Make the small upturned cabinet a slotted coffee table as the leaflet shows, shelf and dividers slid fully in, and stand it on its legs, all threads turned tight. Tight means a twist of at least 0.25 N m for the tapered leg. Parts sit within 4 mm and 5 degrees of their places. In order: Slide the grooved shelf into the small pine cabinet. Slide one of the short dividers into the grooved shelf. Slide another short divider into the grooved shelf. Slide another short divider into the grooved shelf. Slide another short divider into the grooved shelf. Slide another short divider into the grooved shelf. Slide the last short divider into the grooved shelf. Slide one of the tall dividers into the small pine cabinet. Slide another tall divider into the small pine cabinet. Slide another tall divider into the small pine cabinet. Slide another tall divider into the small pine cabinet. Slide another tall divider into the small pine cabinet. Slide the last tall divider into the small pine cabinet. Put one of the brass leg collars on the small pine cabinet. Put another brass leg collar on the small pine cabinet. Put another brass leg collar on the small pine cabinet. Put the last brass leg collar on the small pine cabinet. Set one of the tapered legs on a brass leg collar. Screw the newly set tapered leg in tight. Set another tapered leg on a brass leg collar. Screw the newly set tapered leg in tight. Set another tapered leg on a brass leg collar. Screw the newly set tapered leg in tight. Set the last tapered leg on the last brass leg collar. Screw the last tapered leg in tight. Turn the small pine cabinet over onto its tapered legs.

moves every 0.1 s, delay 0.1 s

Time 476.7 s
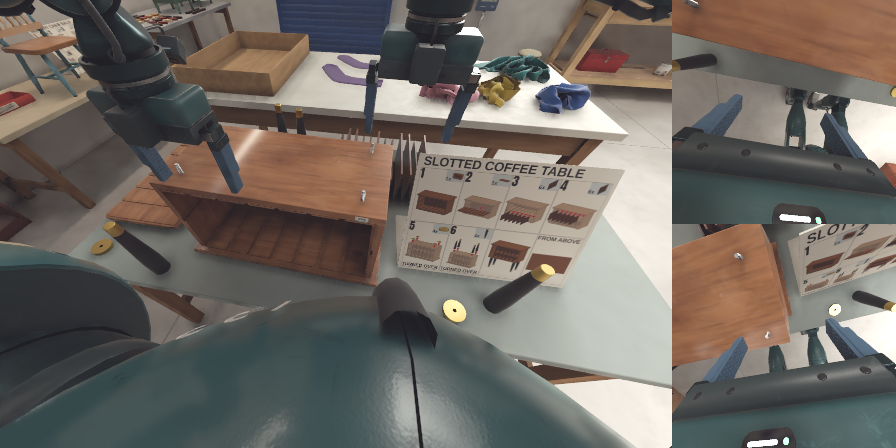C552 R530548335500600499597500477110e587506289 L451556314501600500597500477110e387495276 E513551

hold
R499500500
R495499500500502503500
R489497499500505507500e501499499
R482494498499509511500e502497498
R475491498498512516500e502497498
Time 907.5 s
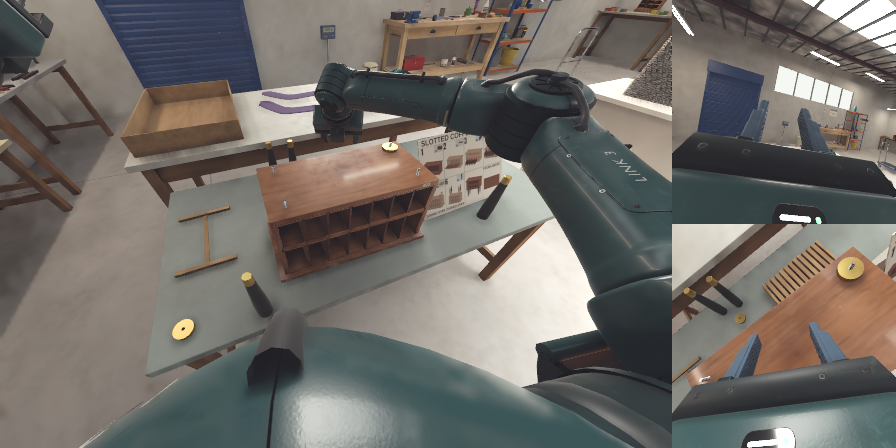C547 R505575399506577564599501490068e564530322 L414491340492454588600500509042e369544243 E489547

B497537487
B497536487
B497535487
B498533488
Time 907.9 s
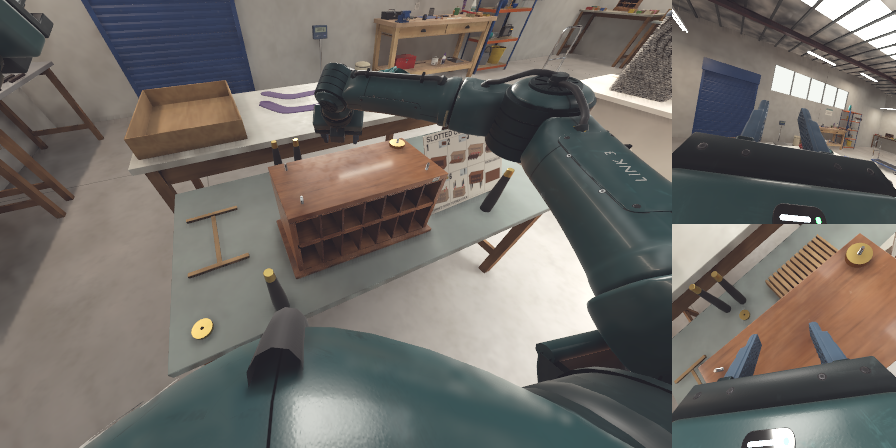C547 R505575399506577564599501490068e564530322 L414491340492454588600500509042e369544243 E489547

B498532489
B498530489
B497528490
B497526491
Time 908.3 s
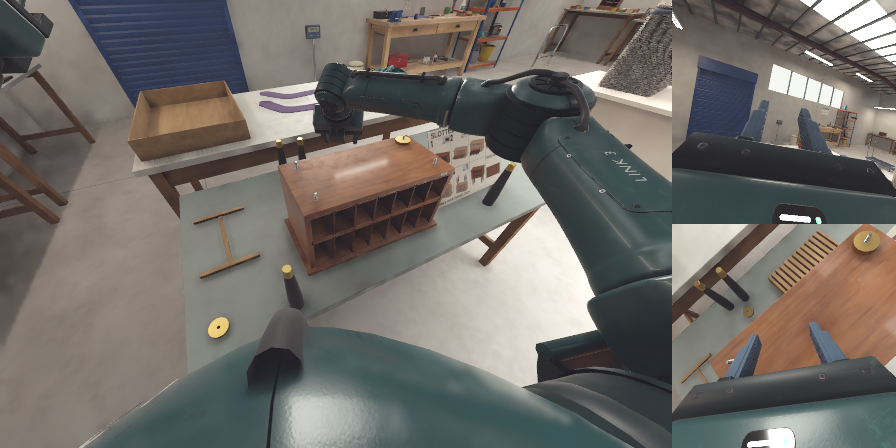C547 R505575399506577564599501490068e564530322 L414491340492454588600500509042e369544242 E489547

B498524491
B499522492
B499519493
B498517494
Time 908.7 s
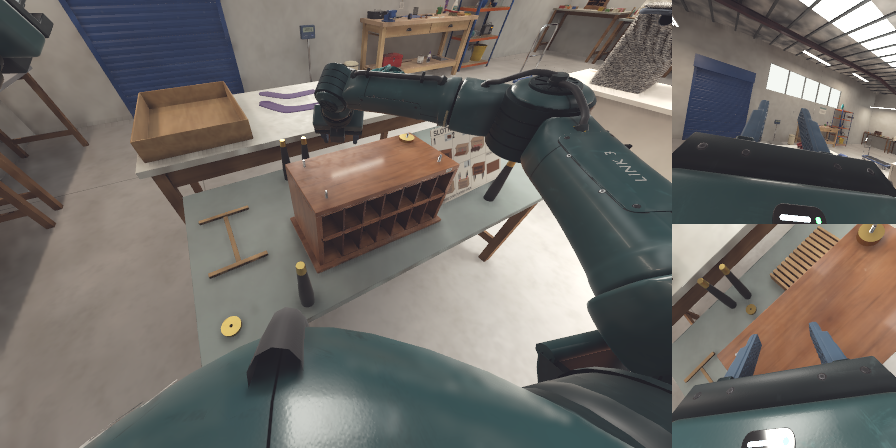C547 R505575399506577564599501490068e564530322 L414491340492454588600500509042e369544242 E489547

B498515495
B499512496
B499509496
B499507497
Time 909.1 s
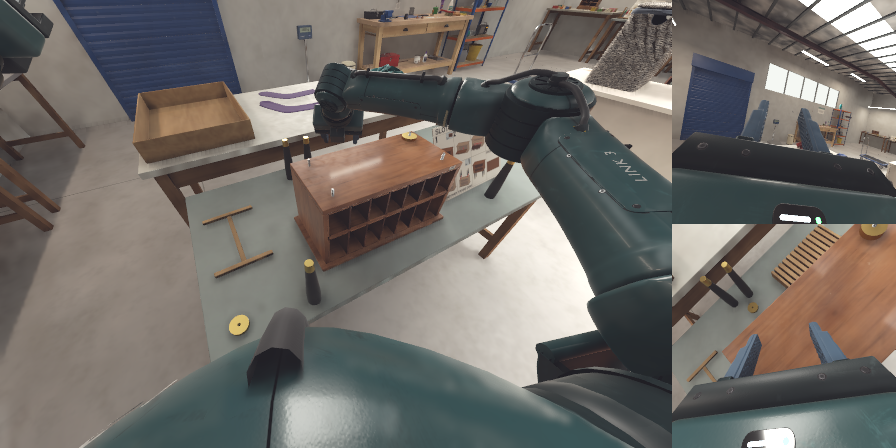C547 R505575399506577564599501490068e564530322 L414491340492454588600500509042e369544242 E489547

B500505498
hold
hold
hold
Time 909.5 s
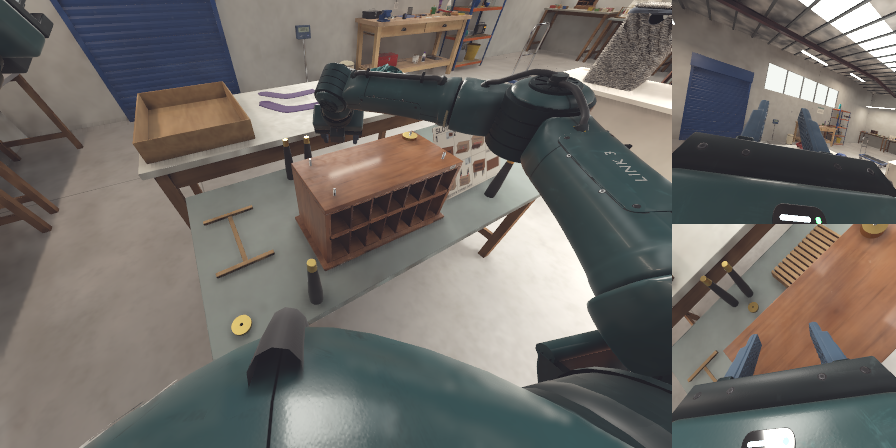C547 R505575399506577564599501490068e564530322 L414491340492454588600500509042e369544242 E489547

hold
hold
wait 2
E502500
E518502
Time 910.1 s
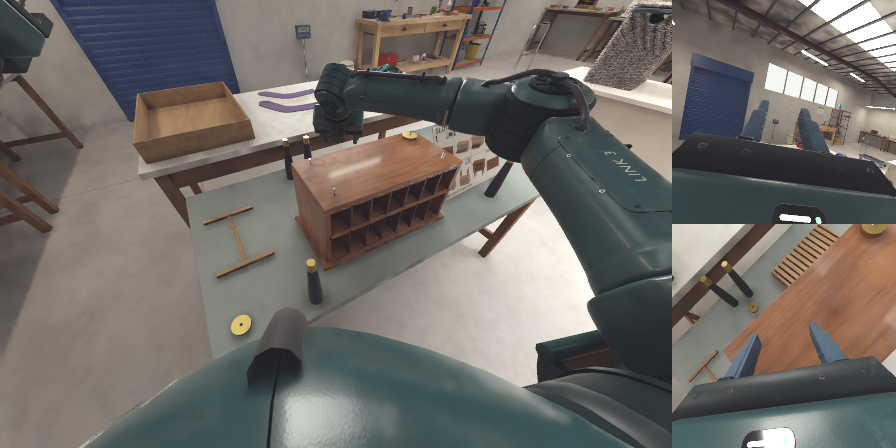C547 R505575399506577564599501489068e564530322 L415491340492454588600500509042e369544243 E489547

E543503
E564505
E567505
E548504
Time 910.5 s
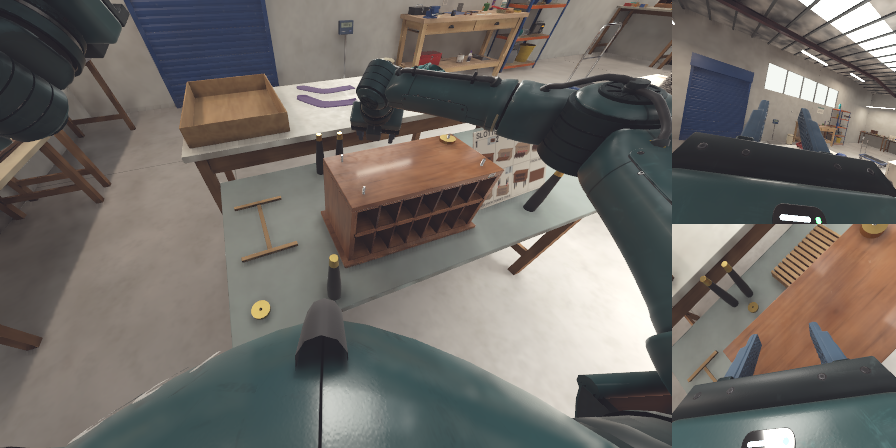C548 R542575394520577561595501468068e582529306 L441491357511454588599500487042e375544271 E502548

hold
hold
hold
hold
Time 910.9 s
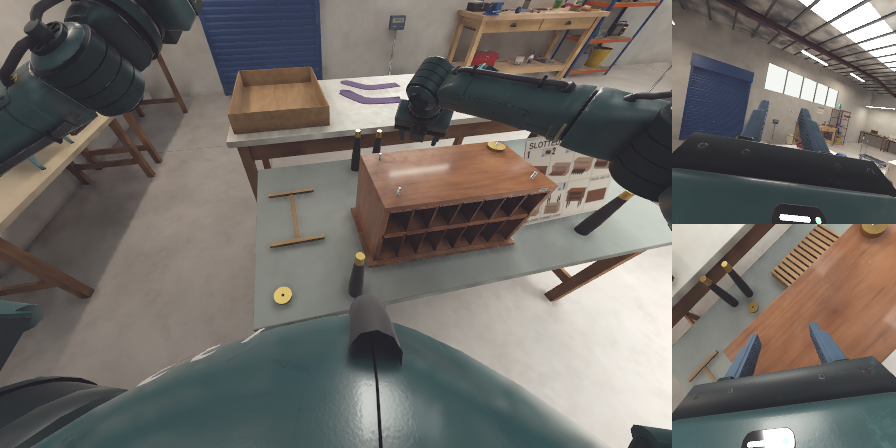C549 R556574390525577559592501460068e589529299 L452491362519454587598500478042e379543282 E507549

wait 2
R491500492500498500500
R481501483500496500500
R471501474500493500500
R464502469500492500500
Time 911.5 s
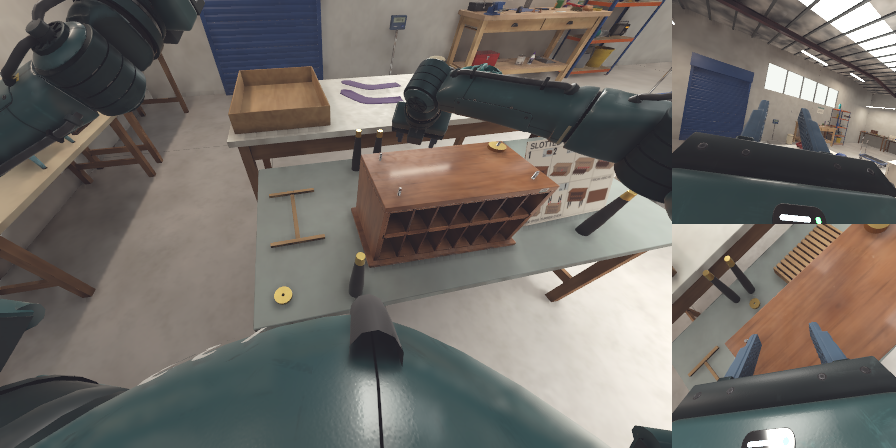C549 R551575385523577560593501464068e591529298 L452491362519454587598500478042e379543282 E507549

R461506465500491500500e500498500
R460511465500490500500e498500501
R462518467500490500500e495506503
R464526469499490500500e493510504
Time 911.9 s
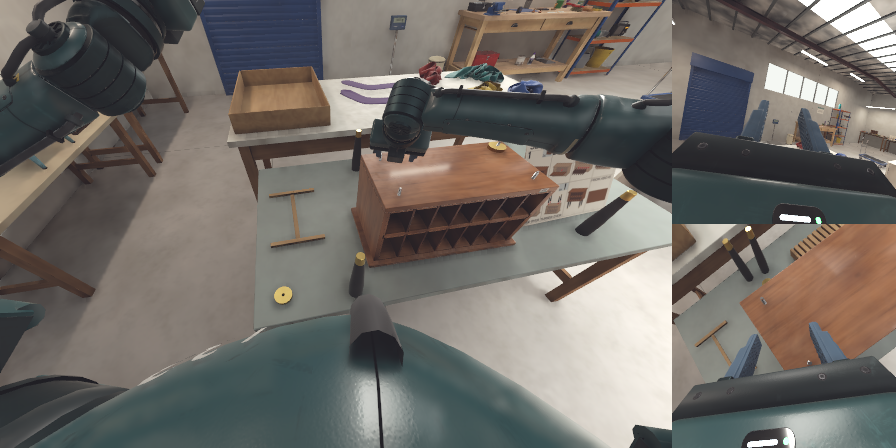C549 R534578370514576563597501477068e590530299 L452491362519454587598500478042e379543282 E507549

R466531470499490500500e490512505
R466533471500491500500
R467533472500491500500
R467533471500490500500
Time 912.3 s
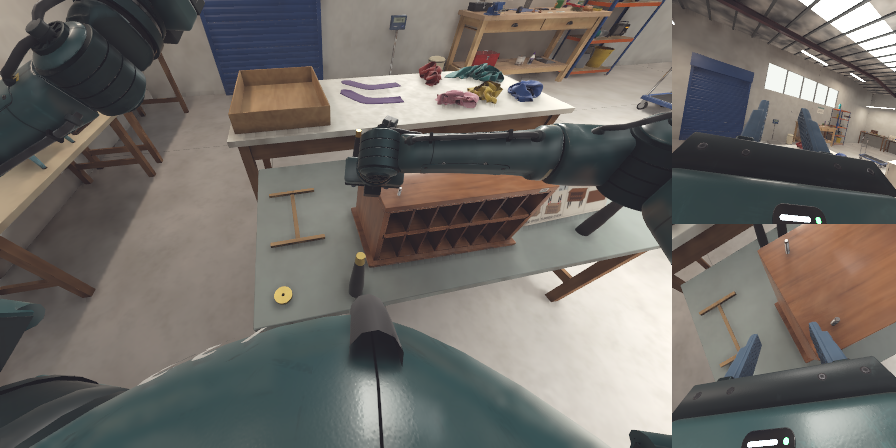C549 R518591357505576564600501491068e585536301 L452490362519454587598500478042e379543282 E507549

R468533472500490500500
R467534471500491500500e480519505
R467534471500491500500e479520504
R467533471500490500500e477520503
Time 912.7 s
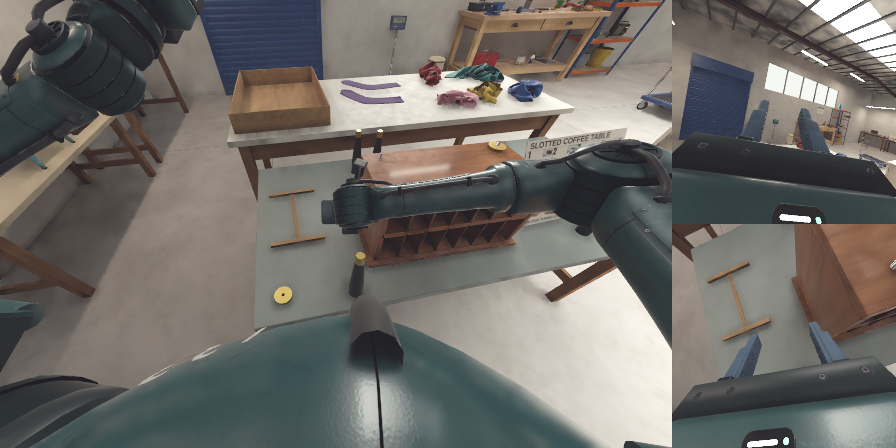C549 R504606344496576564600500506068e577545303 L452490362519454587598500478042e379543282 E507549

R467533471500490500500
R467533471500491500500
R468534471500491500500
R468533472500490500500e474522497
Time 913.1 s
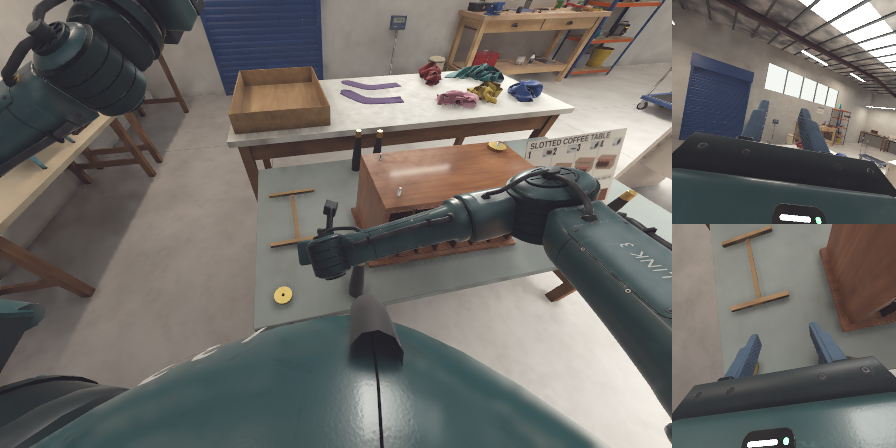C549 R490621332487576563598500520068e566556303 L452491362519454587598500478042e379543282 E507549

R468533472500490500500e472521495
R467533471500491500500e472522493
R468532471499491500500e473523491
R471529474499491500500
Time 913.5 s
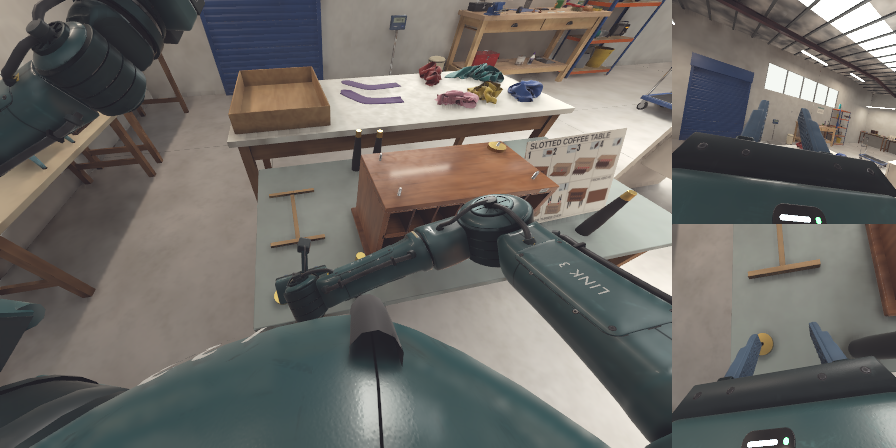C549 R476635319479576561594500533068e553565300 L452491362519454587598500478042e379543282 E507549

R478522480500493501500e485521489
R486514486500496501500e493521489
R492508493500498500500e498514492
R497503498
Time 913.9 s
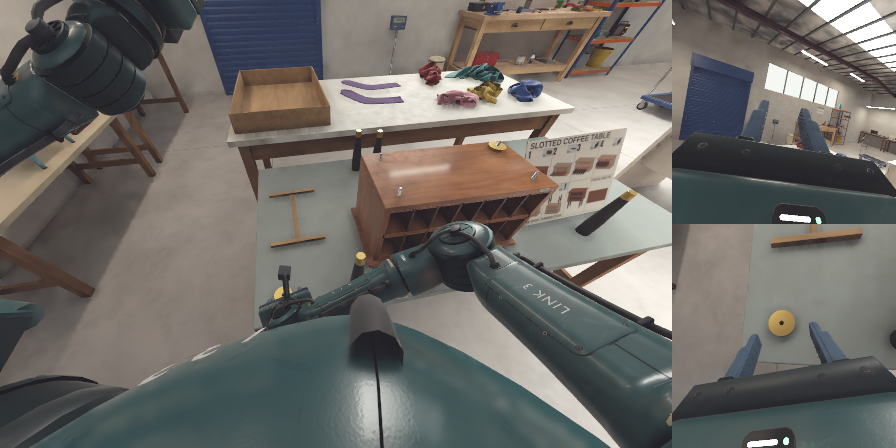C549 R467644311473577559591500541068e549573295 L452490362519454587598500478042e379543282 E507549

hold
hold
hold
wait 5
R498507506
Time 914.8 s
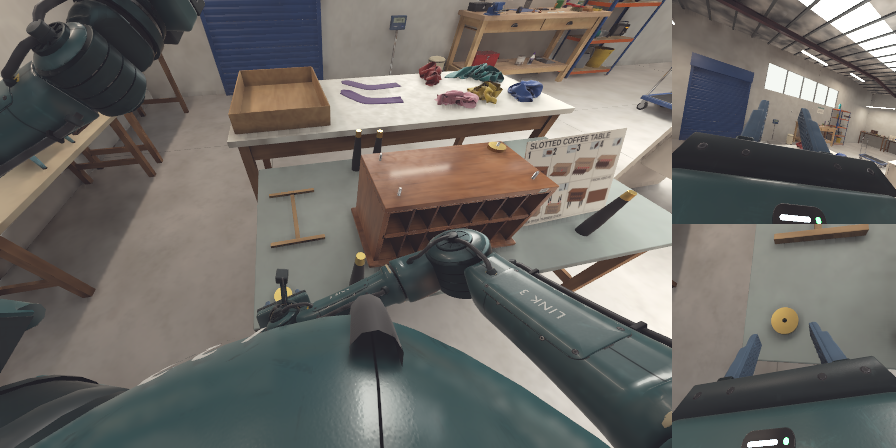C549 R467644311473576559591500542068e549574295 L452491362519454587598500478042e379543282 E507549

R496515512499499501500
R494518514e499512493
R494517513499500501500e499516490
R494515511
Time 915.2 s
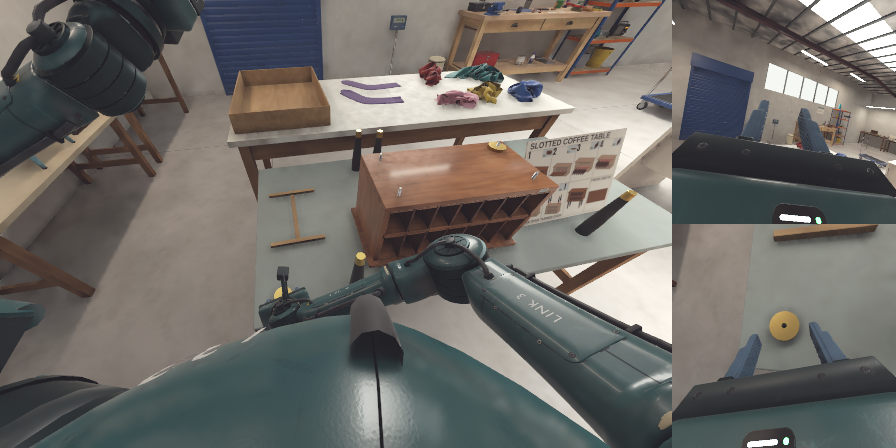C549 R465650316472577558591501542068e548578292 L452491362519454587598500478042e379543282 E507549

R494514510
R495512509
R497509508
R497508506
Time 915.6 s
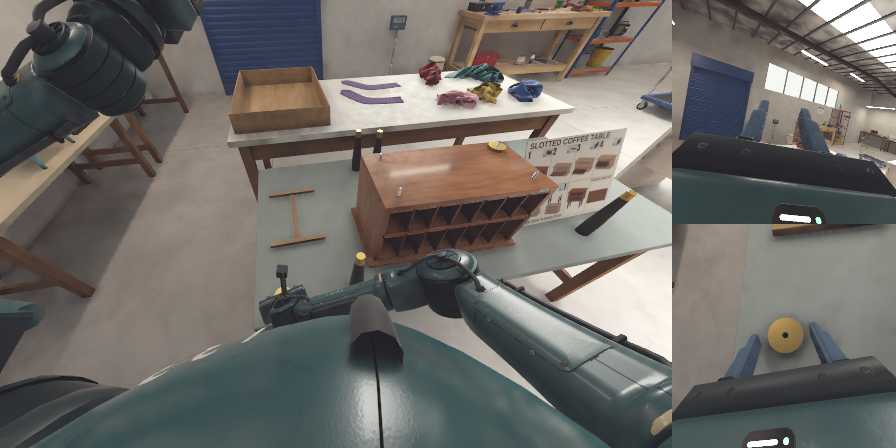C549 R463656320472577557591502542068e545581290 L452491362519454587598500478042e379543282 E507549

R497507505e498507495
hold
hold
hold
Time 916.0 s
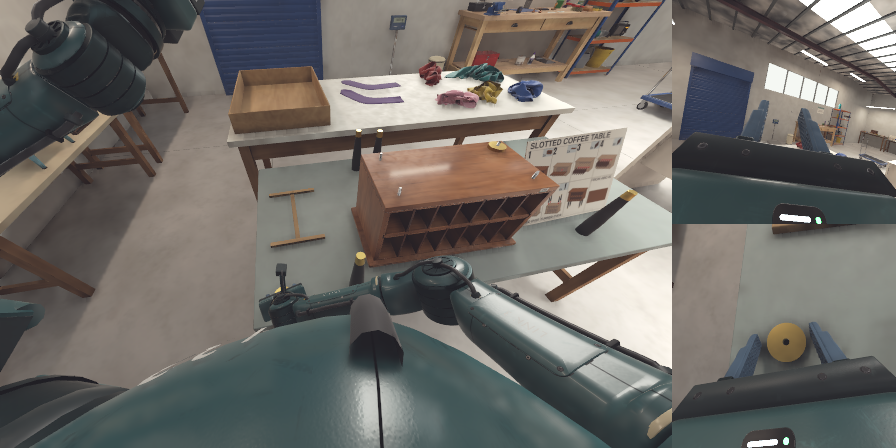C549 R462658322472577557591502542068e544582289 L452490362519454587598500478042e379543282 E507549

R501501500500500500460
R501501500500500500460
R499501500500500501460
R498501499500500501460
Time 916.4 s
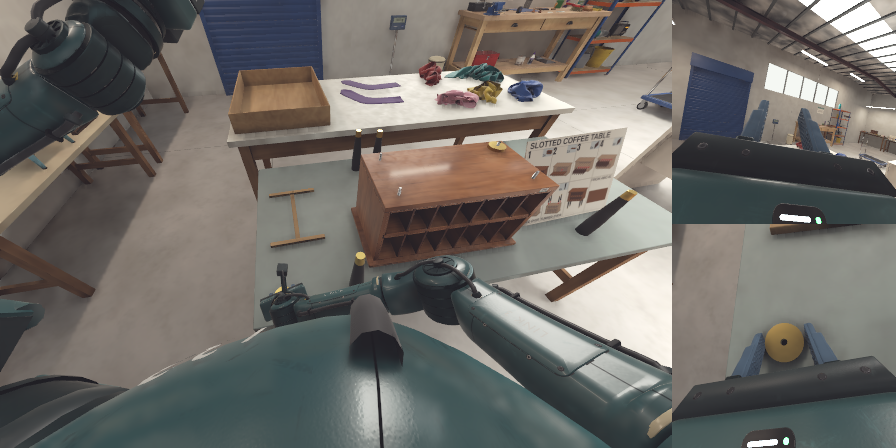C549 R462658322472577558591501542052e544582289 L452490362519454587598500478042e379543283 E507549

R499501499500500500490
R499501499500500500490
R499501500499500500490
hold
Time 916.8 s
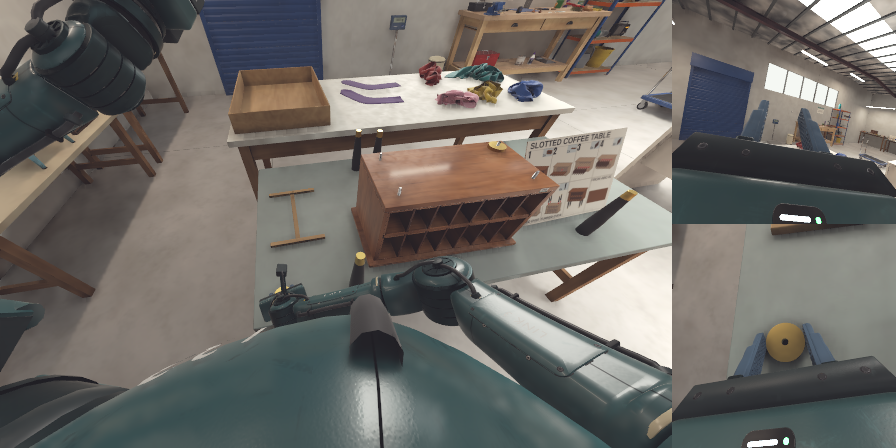C549 R462658322472577558591501542051e544582289 L452490362519454587598500478042e379543283 E507549

hold
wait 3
R501489498
R502476497
R503467498
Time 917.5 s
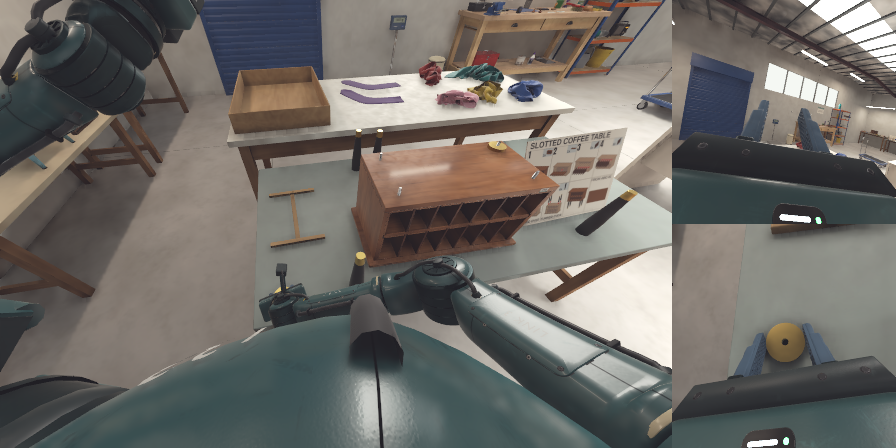C549 R462655321472577557591502542051e546580290 L452490362519454587598500478042e380543282 E507549

R506464499e513482513
R515461503501502500500e518478515
R523458507501503500500e525477515
R529457510500503500500e530476514
